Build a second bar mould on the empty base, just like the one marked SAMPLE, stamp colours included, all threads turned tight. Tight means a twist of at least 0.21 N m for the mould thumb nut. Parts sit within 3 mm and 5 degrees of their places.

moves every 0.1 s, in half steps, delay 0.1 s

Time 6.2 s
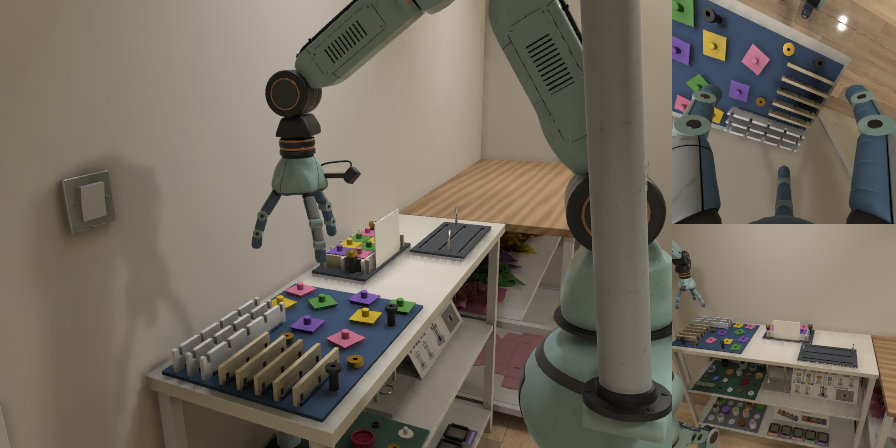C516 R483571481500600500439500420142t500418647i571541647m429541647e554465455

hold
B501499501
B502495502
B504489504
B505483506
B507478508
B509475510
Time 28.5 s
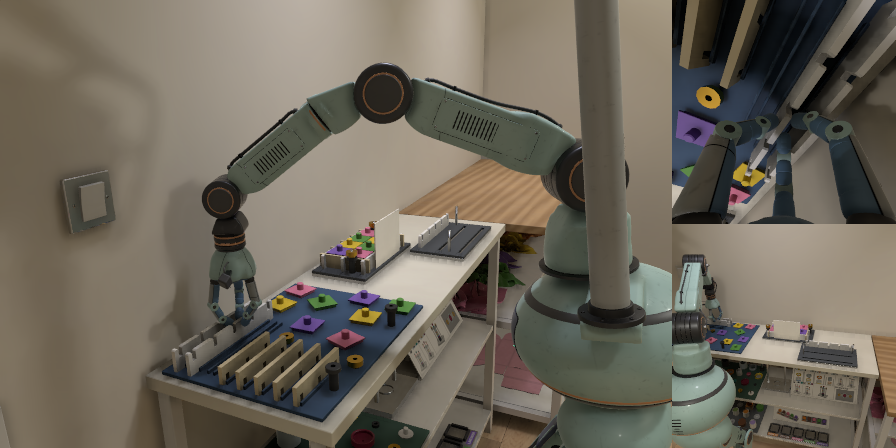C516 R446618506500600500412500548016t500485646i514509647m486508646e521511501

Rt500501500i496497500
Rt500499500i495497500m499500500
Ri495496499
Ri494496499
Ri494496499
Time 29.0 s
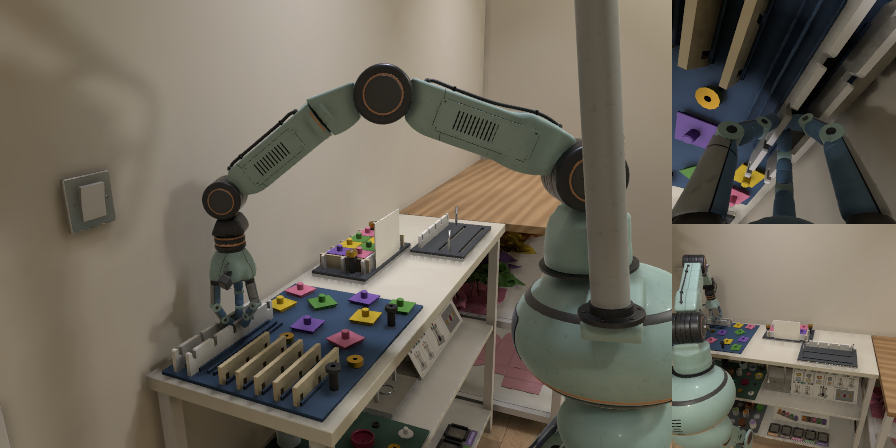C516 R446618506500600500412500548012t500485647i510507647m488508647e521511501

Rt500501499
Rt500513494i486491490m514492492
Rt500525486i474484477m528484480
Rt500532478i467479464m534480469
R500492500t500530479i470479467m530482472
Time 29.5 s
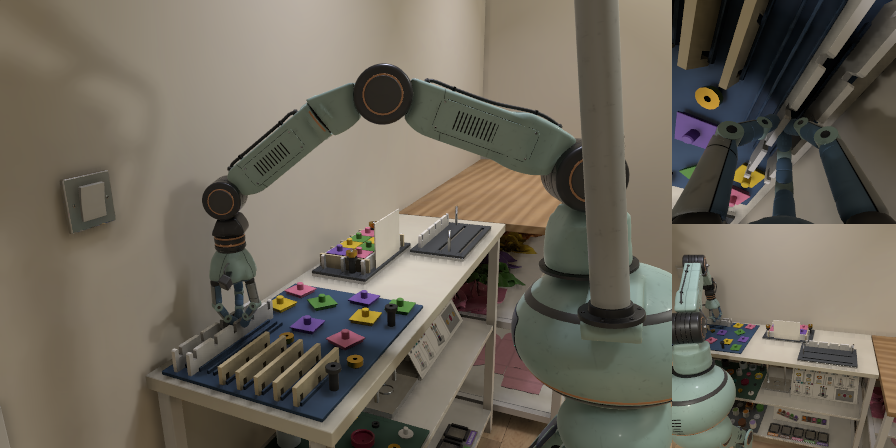C516 R446618506500600500412500548004t500486647i503505646m492505644e521512501

R500484500i469479467
R500474500
R501462503t500529480
R505446507
R513432514
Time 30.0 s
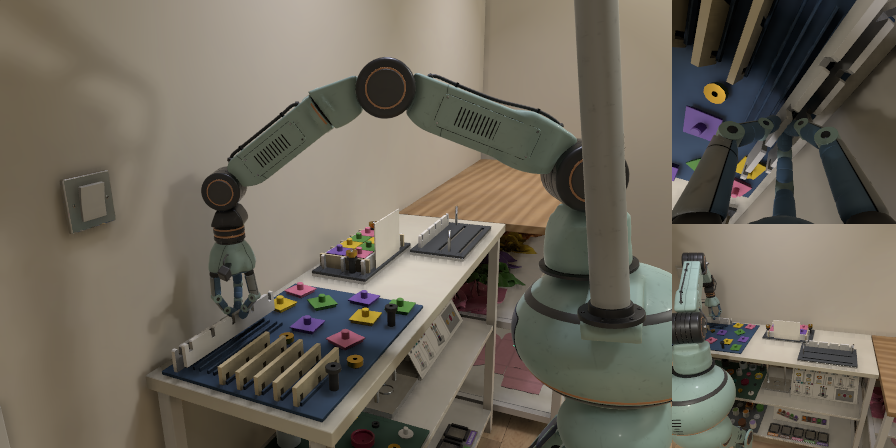C516 R446613507500600500412500548002t500488646i503505645m493505644e522508501

R529426530
R544424548
R556434563
R564446570
R568456575
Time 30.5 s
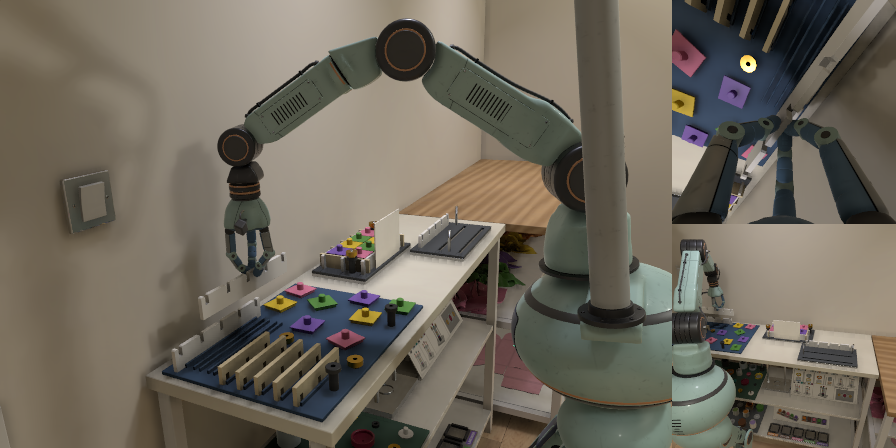C516 R456594517499600500412499548002t500488646i503505645m493505644e533492505

R569464577
R573470579
R573476579
R573480579
R574484580
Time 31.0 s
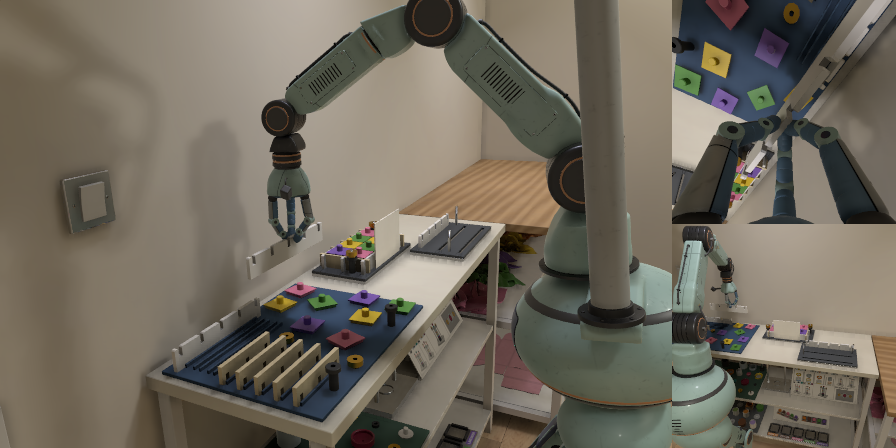C516 R475584538499600500412499548002t500488646i503505645m493505644e547479513

R574486580
R573488582
R573492582
R574494580
R574494580
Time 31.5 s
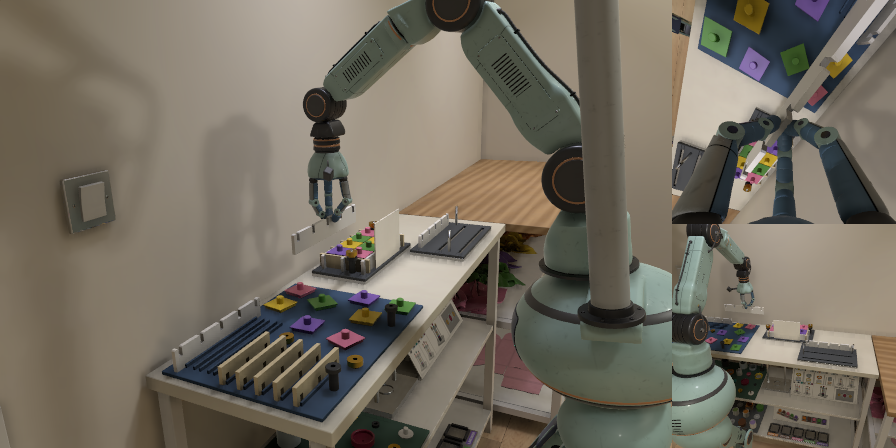C516 R496581560499600500412500548002t500488646i503505645m493505644e559473520

R574494580
R574498580
R575500583
R573500582
R573500579
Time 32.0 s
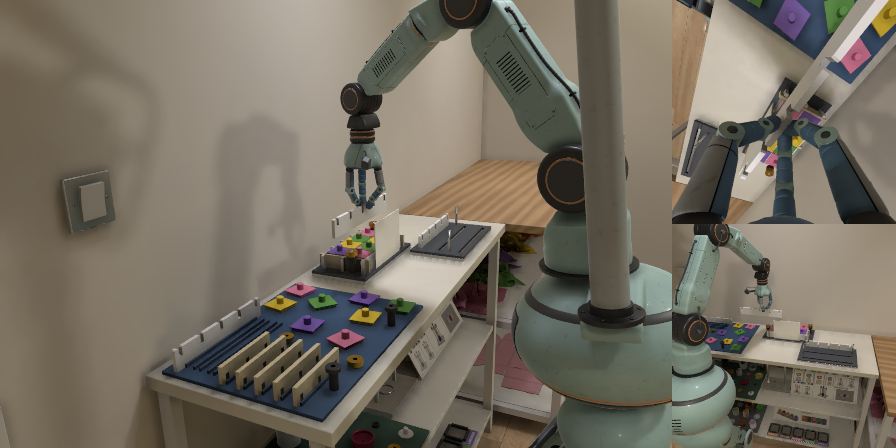C516 R517580583499600500412500548002t500488646i503505645m493505644e567472528

R574502580
R576502581
R574504580
R574504580
R573506579
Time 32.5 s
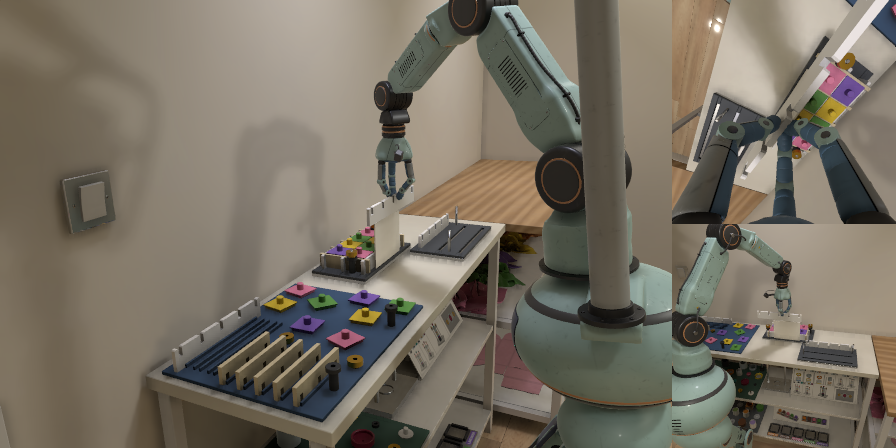C516 R538580605500600500412500548002t500488646i503505645m493505644e573475538

R573508582
R573512579
R573516579
R574518580
R573522579
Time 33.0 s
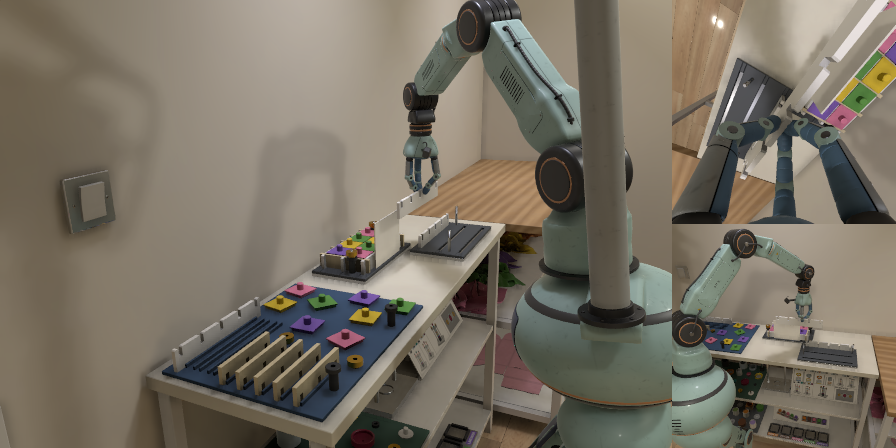C516 R558583627500600500412500548002t500488646i503505645m493505644e580483552

R571528578
R570536576
R568548572
R562558566
R548566554
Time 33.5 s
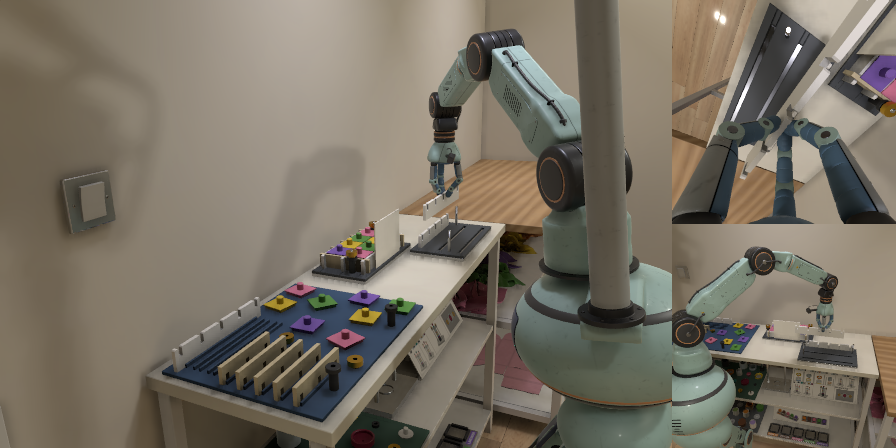C516 R578592649500600500412500548002t500488646i503505645m493505644e588499568

R533570539
R518562521
R507550508
R503534504
R500522500500502500500
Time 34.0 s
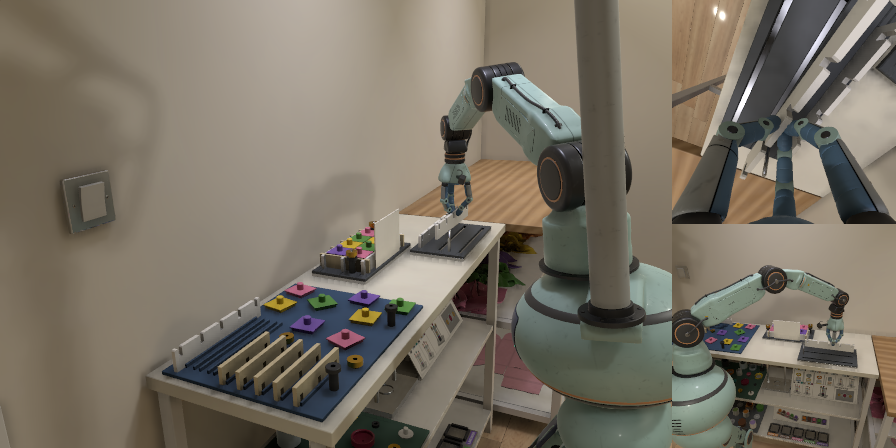C516 R587609658500600500412500548002t500488646i503505645m493505644e593515577

R500510500
R500506500
hold
hold
hold
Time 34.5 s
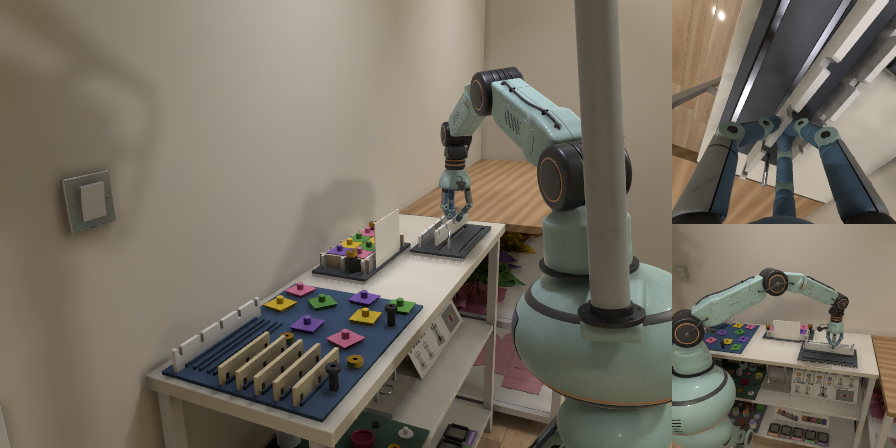C516 R587612658500600500413500549002t500488646i503505645m493505644e593517578

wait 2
R498500499500498500500
R499502497500496500500
R499506497497494501500
R499508497497492501500
R501510498497494501500
R499510497497496501500
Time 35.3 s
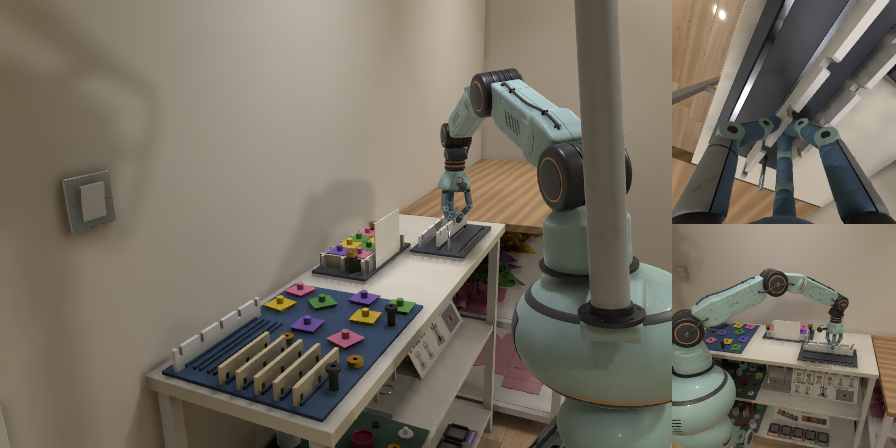C516 R587614657500600499411500545002t500488646i503505645m493505644e593518578

R500510500
R500508500
R500508500
R500510500
R500510500
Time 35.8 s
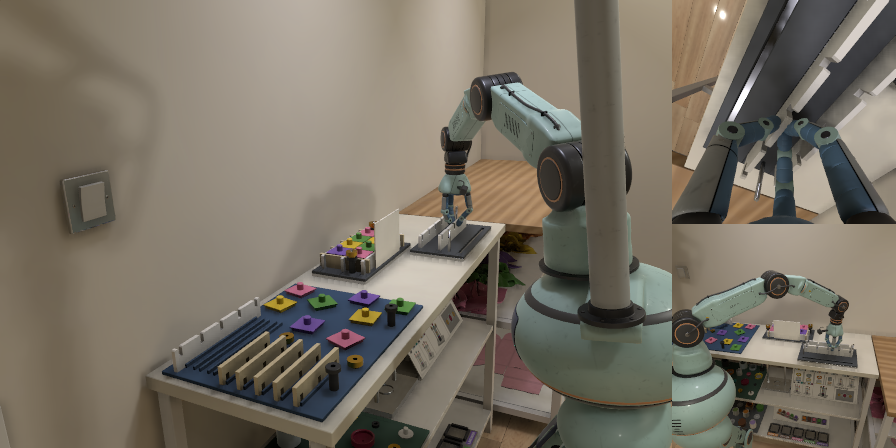C516 R587616657499600498410500543002t500488646i503505645m493505644e593520579

R500508500
R498508499
R500500500
R500494500
hold
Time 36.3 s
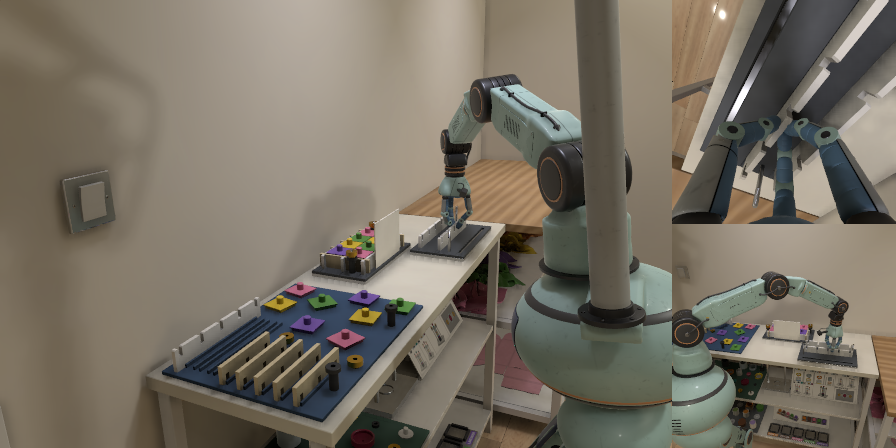C516 R587618657499600498410500543002t500488646i502505645m493505644e593521579

hold
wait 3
R500502500
R500506500
R500506500
R500504500
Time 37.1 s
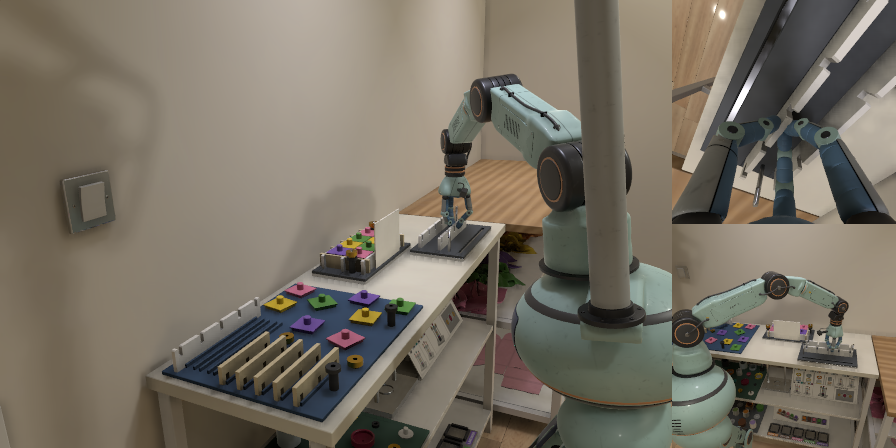C516 R587618657499600498410500543002t500488646i502505645m493505643e593521579

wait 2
Rt500518490i480486483m519488486
Rt500503499i496497498m504498498
Rt500498500i501501500m499501500
Rt500496500i503502500m497502500
R500504500t500496499i504502499
hold
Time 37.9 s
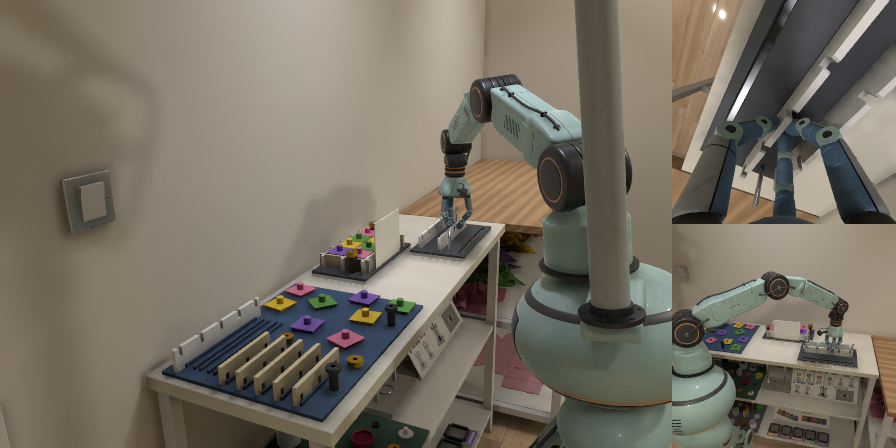C516 R587618657499600498410500543008t500485646i504507646m491507644e593521579

hold
Rt500501500
R500498500
R500492500
R500482500t500498500i508502501m496501501
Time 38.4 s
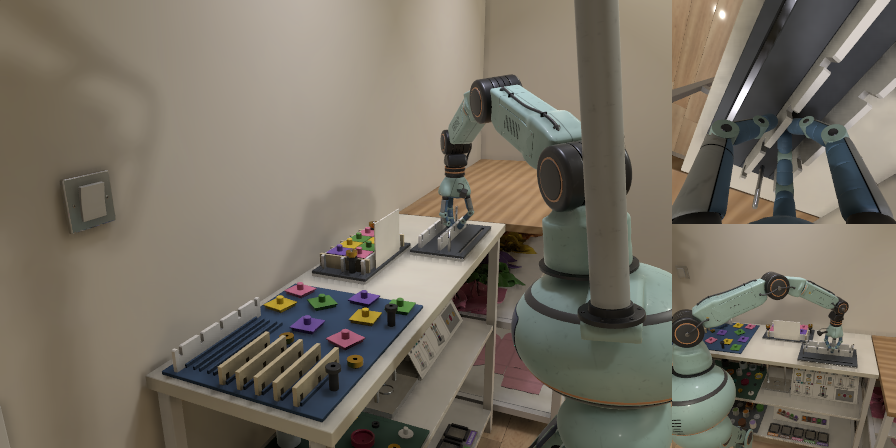C516 R587618657499600498410500543011t500483645i507508645m490507644e593521579

R498464499t500497501i509502501m495502502
R497448496m495502502
R489434487i505501501m496502502
R477424476
R456426460
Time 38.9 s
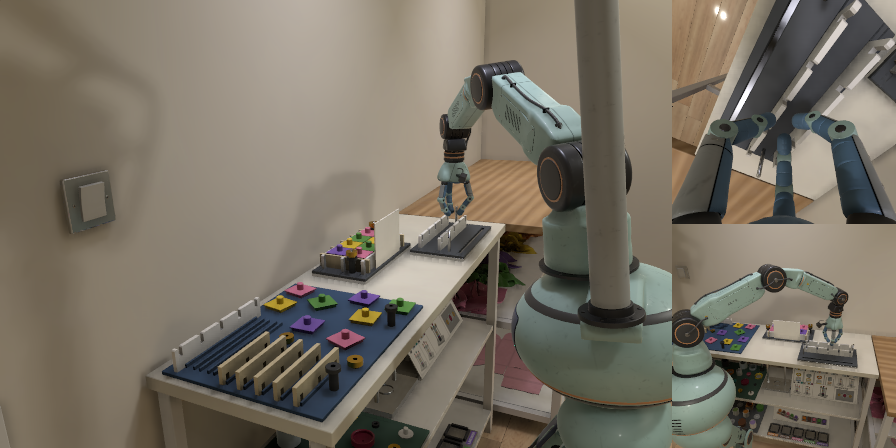C516 R585605655499600498410500543022t500481646i516510646m484510646e592513576

R443436443500500500500
R434450434m499500500
R426462427
R424472423
R424480423498502499500
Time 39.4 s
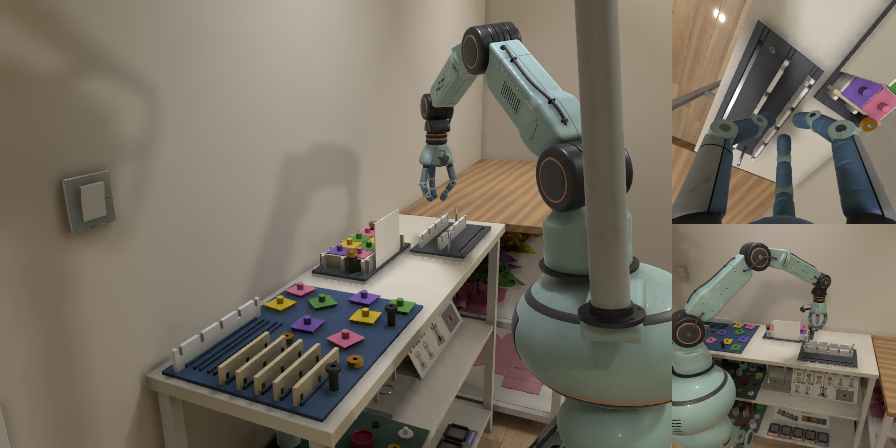C516 R567590638499600499410500543023t500480646i517510646m483510646e584494563

R422484422
R422490422
R422494422
R424496423500500500500
R422498422
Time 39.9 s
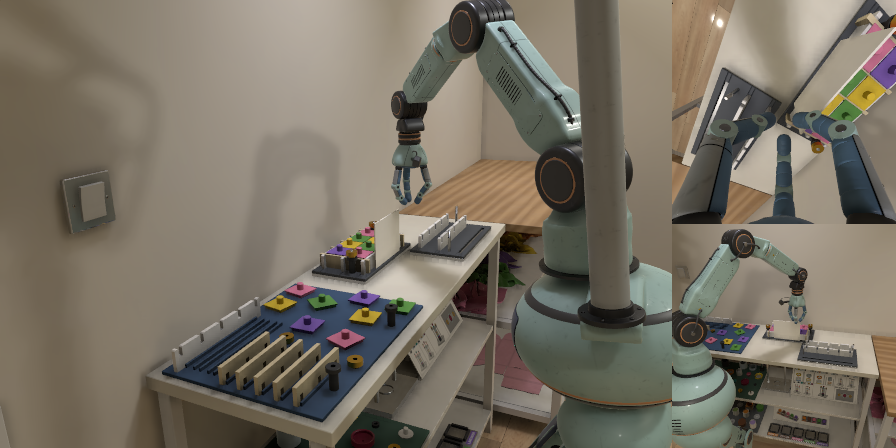C516 R546587617500600499410501544024t500480646i517510646m483510646e575482549

R424500423499502502500
R424502423
R424504423
R424506423
R422508422500500500500
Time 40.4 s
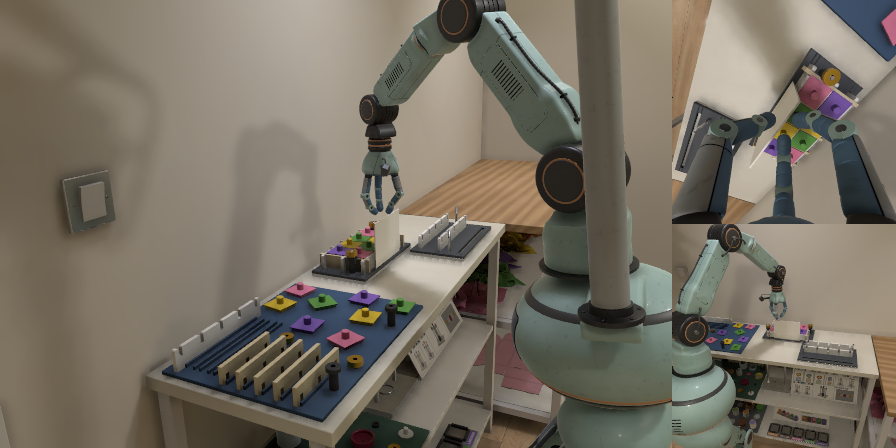C516 R525588595500600499411500545024t500480646i517510646m483510646e567478538

R422508422
R422510422
R422510422499502502500
R424512423
R424512423
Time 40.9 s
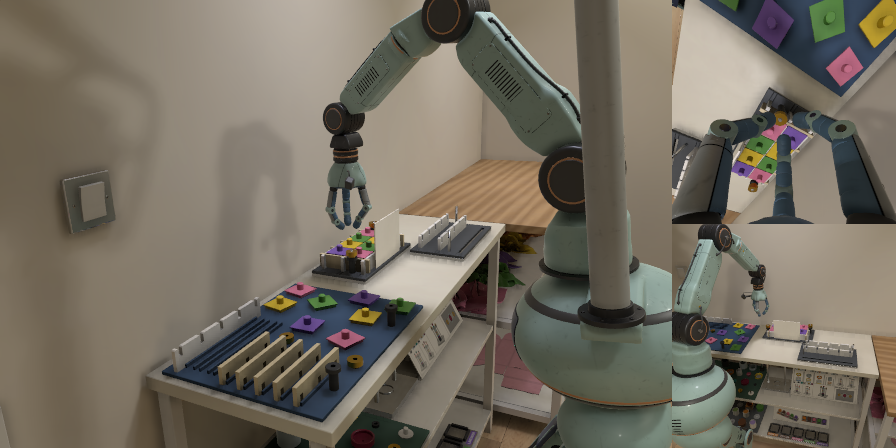C516 R503590574500600500411500546024t500480646i517510646m483510646e558478529

R424514423
R424514423
R424514423500502500500
R422514422
R424516423
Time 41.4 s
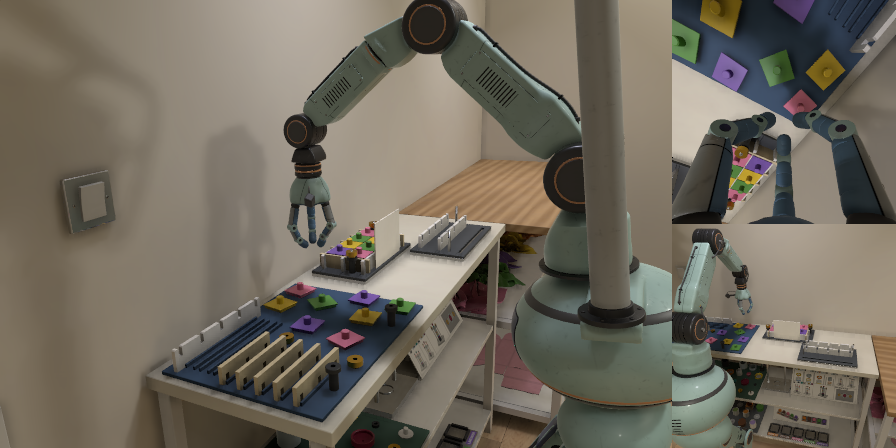C516 R481594553501600500412501547024t500480646i517510646m483510646e547483521

R424518423
R424518423
R424520423
R425522424501502503500
R425524424
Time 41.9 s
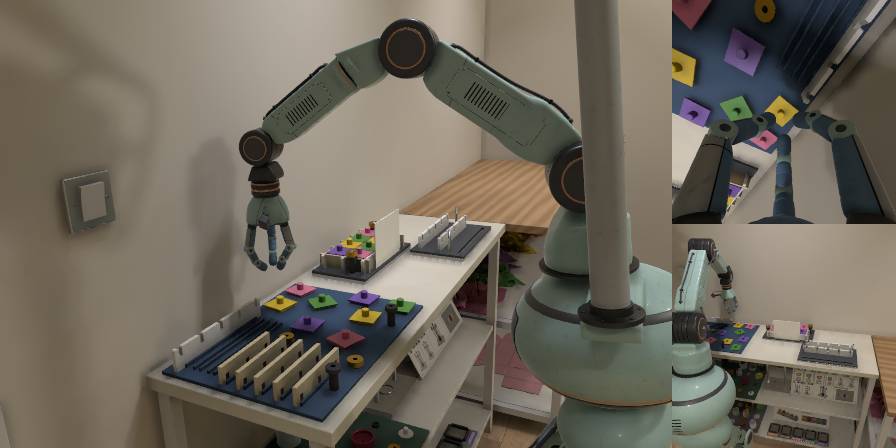C516 R460599531501600500412501547024t500480646i517510646m483510646e534493513

R426526427
R432528433
R441532442
R457534458
R473532474
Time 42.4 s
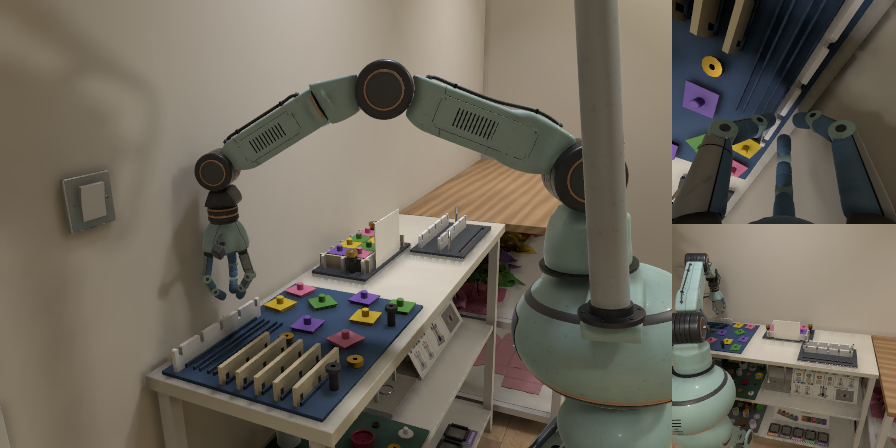C516 R442607513501600500412500548024t500480646i517510646m483510646e522510504

R487526486499502502500
R496518495
R500510500
R499504502
R499502502
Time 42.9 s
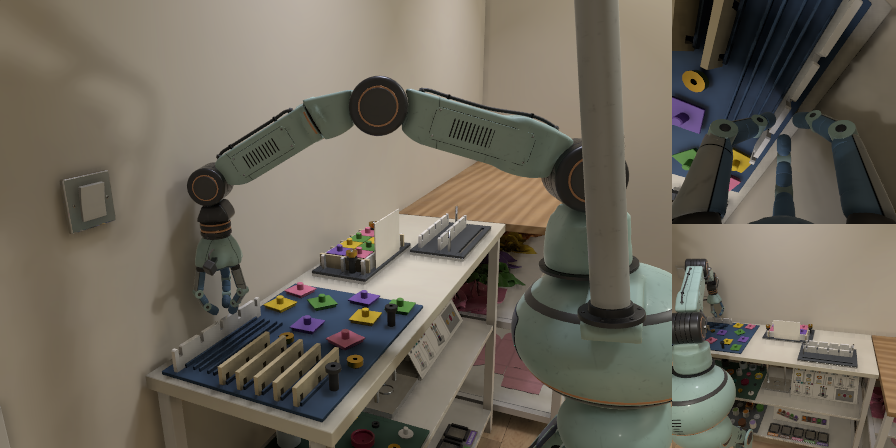C516 R439612510500600500413500549024t500480646i517510646m483510646e519516502

hold
hold
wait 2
R500506500
R500512500500498500500
R500518500
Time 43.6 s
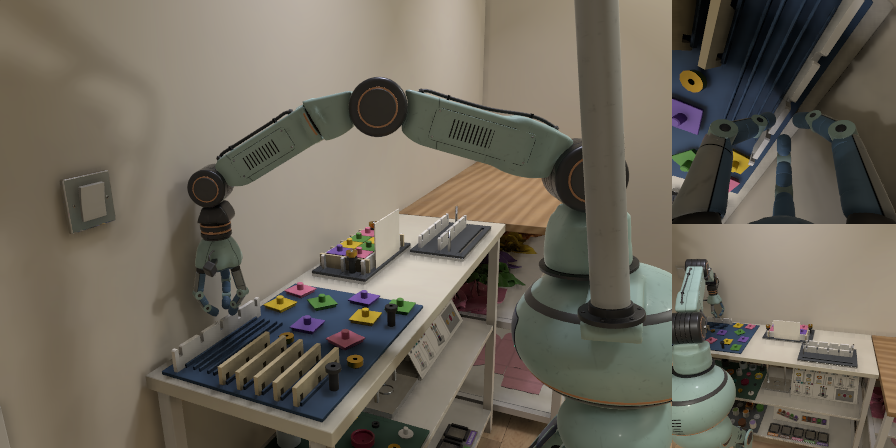C516 R439613511500600500413500548024t500480646i517510646m483510646e519517502

R500520500t500505500i497497500m504498500
R500520500
R500516500t500505500i496497500m504498500
Rt500505500i496498500m504498500
Rt500503500i496498500m504498500
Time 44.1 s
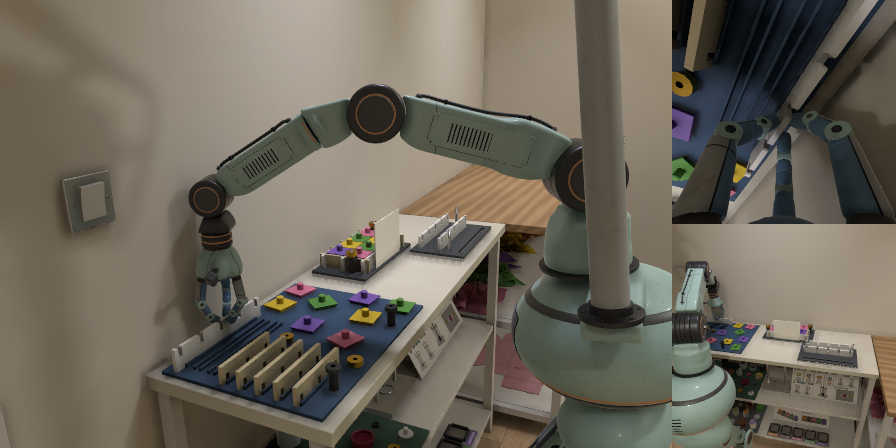C516 R439618511500600500412500548015t500485647i514508646m486508646e518520502

Rt500499500i496498500m504497500
Ri495497500m500499500
R500502500i495496499
Ri495496500
Ri495496500
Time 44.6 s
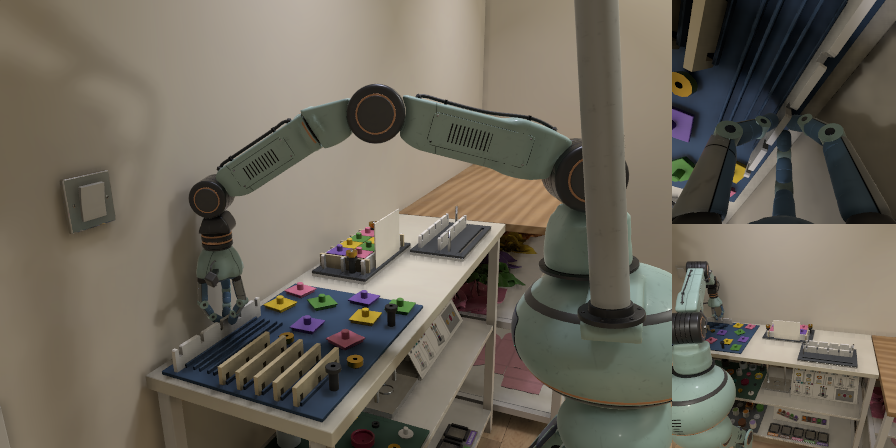C516 R439618510500600500412500548011t500484647i509506647m488507647e518520502

Ri495496500
Rt500513494i486491490m515492492
Rt500524486i474484476m528484479
R500498500t500531479i467479463m535480468
R500492500i469480466m531482470
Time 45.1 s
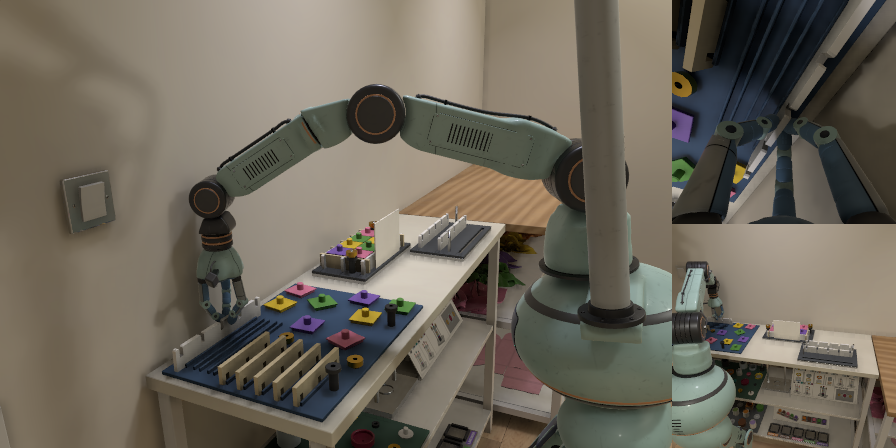C516 R439618510500600500412500548003t500486646i504504646m493504644e518520502

R500486500i469480467
R500474500t500529481
R500462500
R506448506
R514434512
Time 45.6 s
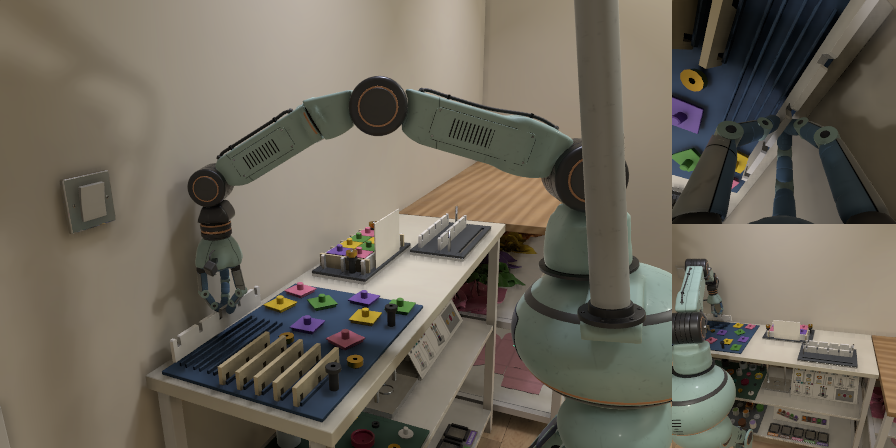C516 R439611511500600500412500548002t500487645i503505646m494505644e519517502

R531426526
R547424542
R563434556
R571446562
R573456566
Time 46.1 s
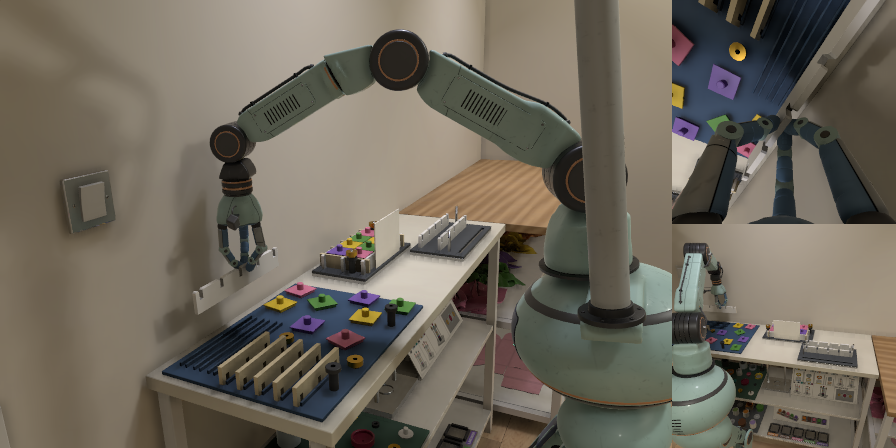C516 R452592521499600500412499548002t500487645i503505646m494505644e529498506

R577464568
R580472570
R579476572
R581480573
R581482573
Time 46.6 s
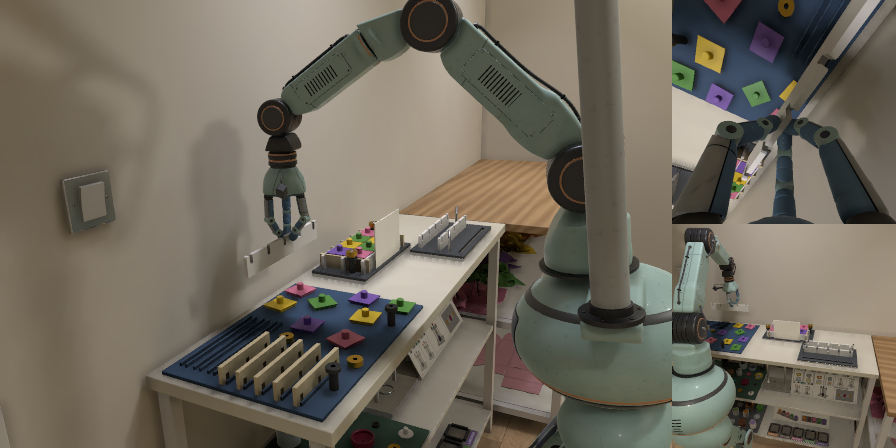C516 R473584540499600500412499548002t500487645i503505646m494505644e544482513

R582484571
R580488570
R581490573
R581492573
R583494574
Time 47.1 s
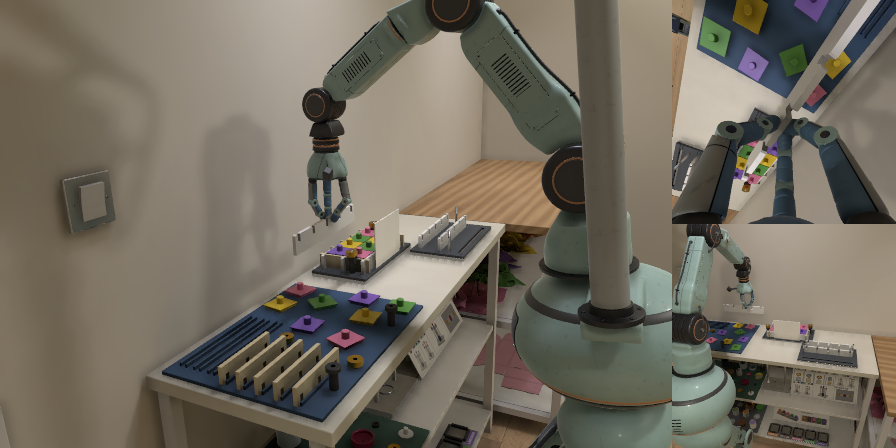C516 R496580560499600500412499548002t500487645i503505646m494505644e558474519

R583496574
R579496572
R582498571501502498500
R581498573
R581500573
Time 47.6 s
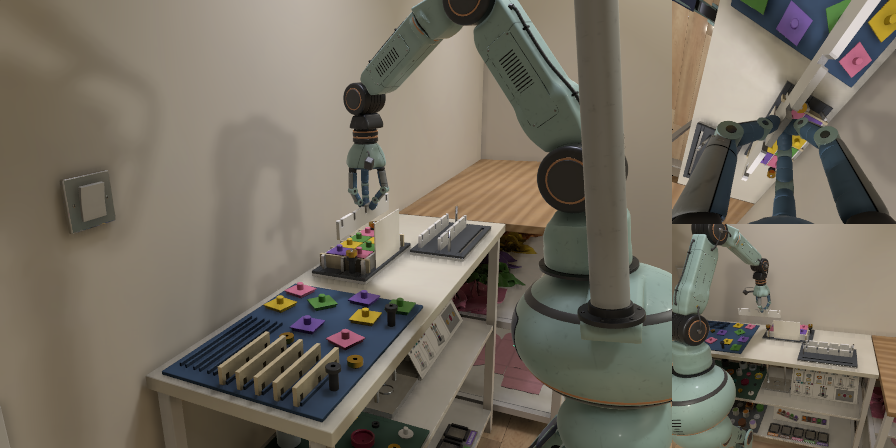C516 R519580580499600500413499548002t500487645i503505646m494505644e567471525

R582502571
R581502573
R579502572
R581502573
R583504574
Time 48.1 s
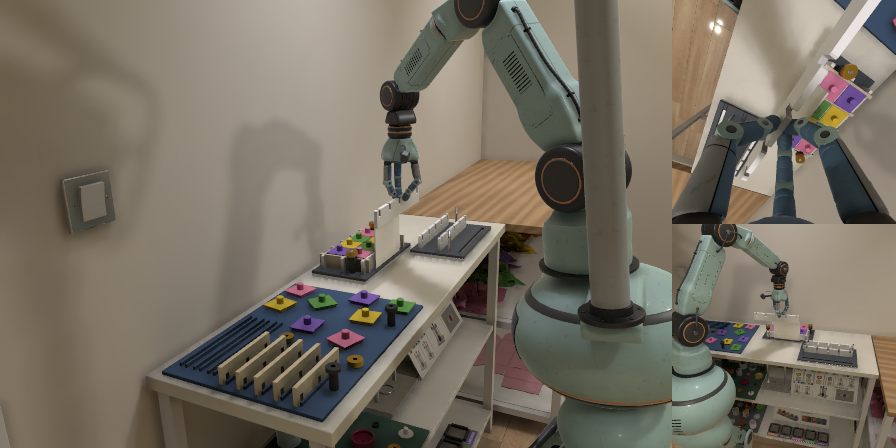C516 R541580600499600500413499548002t500487645i503505646m494505644e575472533

R582504571
R582504571
R581502573
R579504572
R581506573
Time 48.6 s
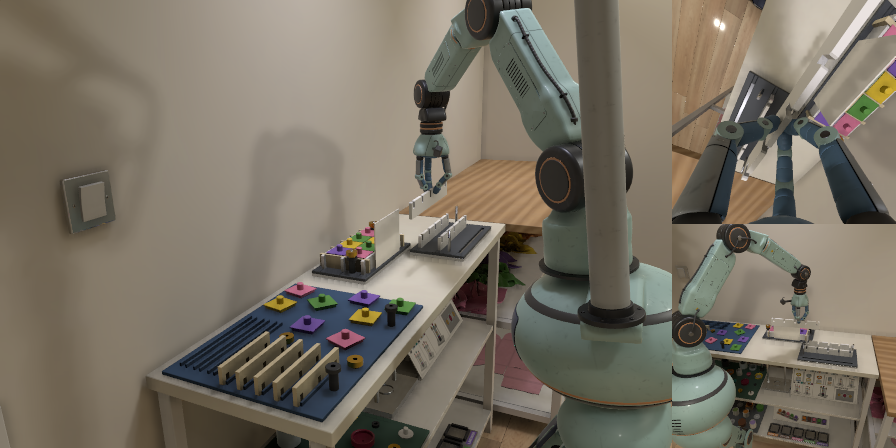C516 R564581620499600500413500548002t500487645i503505646m494505644e582476545

R582512571
R580518570
R577526568
R577538568
R569554561
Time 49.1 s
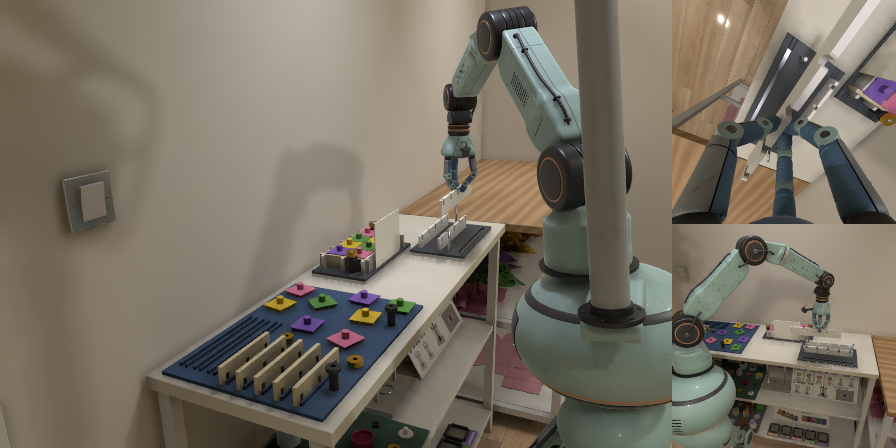C516 R587586639500600500412500548002t500487645i503505646m494505644e591487559

R559566554
R543574538
R526578524
R512566511
R504550505
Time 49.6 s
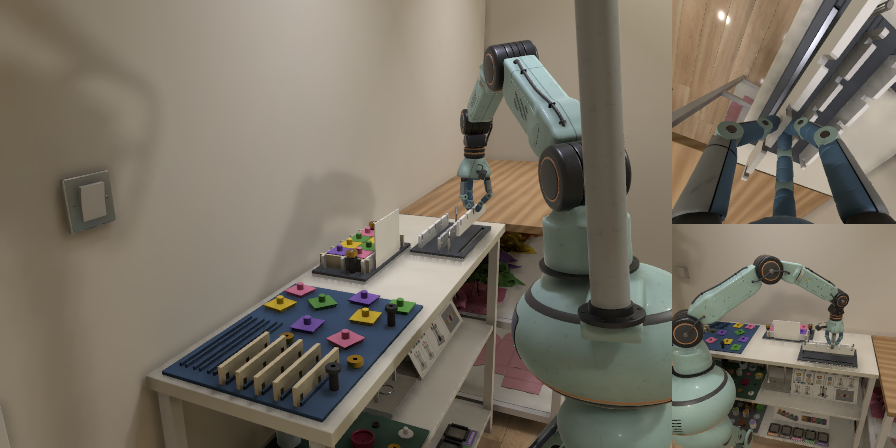C516 R599605650500600500413500548002t500487645i503505646m494505644e598503572

R502534501
R500522500
hold
R498504499
hold
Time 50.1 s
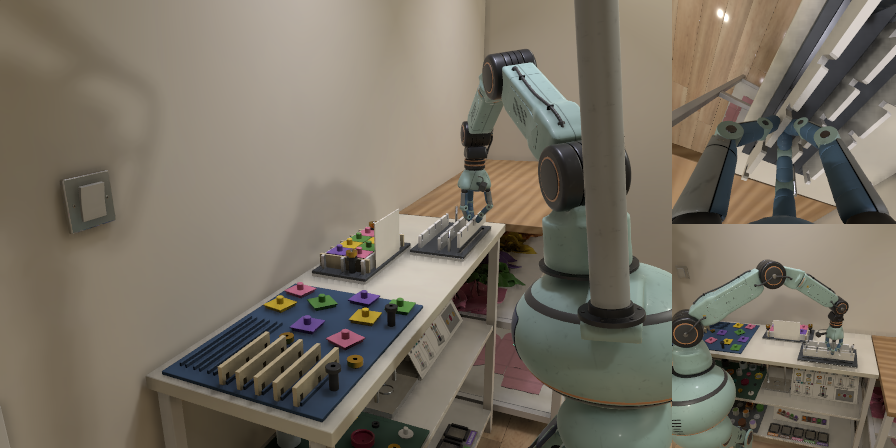C516 R600612651500600501413500548002t500487645i503505646m494505644e598508574

hold
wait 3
R500502500
R500506500497498501500
R500510500495496502500
R500512500
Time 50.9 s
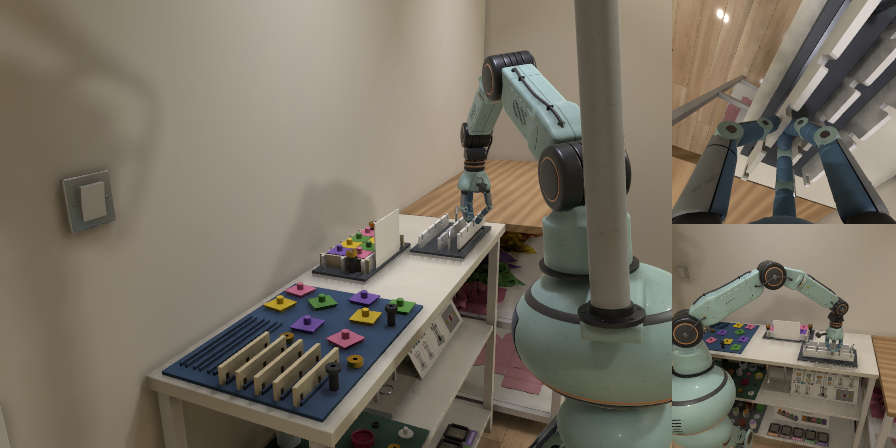C516 R599613651500600499412500547002t500487645i503505646m494505644e598509575

R500510500497498501500
R500510500
R500512500
R500510500
R500508500
